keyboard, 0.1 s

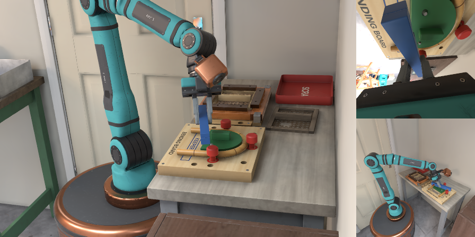R 35 517 1222, 0 84 -54, 100 -1 -1, 24. Camera 608, -3 38 92, 100 7 0

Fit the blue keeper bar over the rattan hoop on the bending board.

> a3 f8 w5 e2 x24
